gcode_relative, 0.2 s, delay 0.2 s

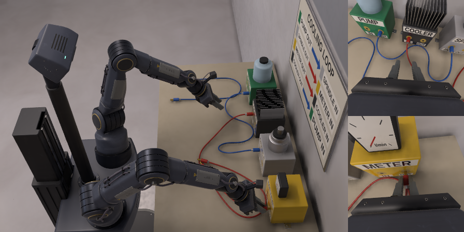R 652 -178 58, 63 0 -78, -1 -100 0, 14. L 534 300 136, 64 9 -76, 13 -99 0, 32. Base. Camera 405 -969 1386, -4 69 -72, 100 -1 -6

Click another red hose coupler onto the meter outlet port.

T1 G91 G1 X5.8 Y-0.5 Z-0.7 A0.0 B0.0 C0.0 S0.3
